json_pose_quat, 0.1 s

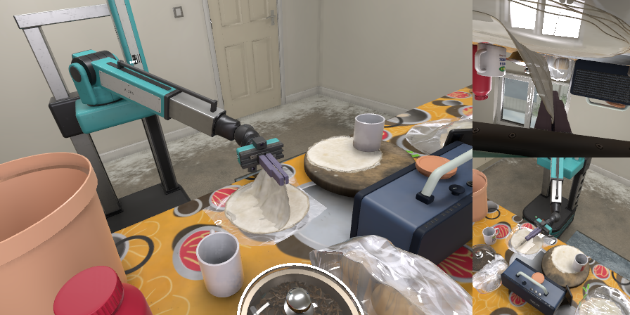R 856 305 845, 98 -17 -3, 17 99 0, 2. Camera 1330 -21 1246, -79 35 -50, 47 87 -12
{"arm": {"position": [0.856, 0.305, 0.845], "rotation": [0.695, 0.061, 0.714, -0.060], "gripper": 0.002}}

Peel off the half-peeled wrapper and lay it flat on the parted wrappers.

{"arm": {"position": [0.858, 0.310, 0.836], "rotation": [0.689, 0.059, 0.721, -0.056], "gripper": 0.001}}
